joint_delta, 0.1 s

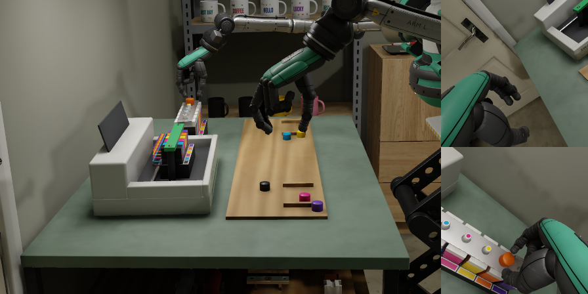R joints 89 45 -73 63 71 -60 16, 701 -321 145, -1 2 -100, 100 5 -1, 15, tips 15 25 124, 16 68 125, 7 44 66, -10 41 58, -22 40 53. L joints 103 102 -76 119 87 -71 18, 431 430 247, 0 0 -100, -100 0 0, 43, tips 15 -18 125, 24 -76 125, 6 -76 125, -10 -40 66, -21 -39 59. Torso joints 225. Base. Camera 433 1466 528, 10 -95 -29, -99 -9 -4

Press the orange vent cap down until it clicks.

R491532502551495495521499t500500500i500500500m500500505r500499505l501499504 L499500499500499501500499t500500500i499500500m500499500l500500500 B500500500
